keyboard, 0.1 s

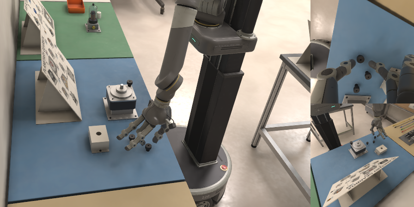R 99 984 1078, -14 99 -8, -84 -16 -52, 36, tips 0 -31 176, 30 119 162, 0 28 178, -30 124 157. Base. Camera 1044, 7 59 80, 99 -12 0

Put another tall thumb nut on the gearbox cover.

> f4 w1 x1 index 0 -1 1
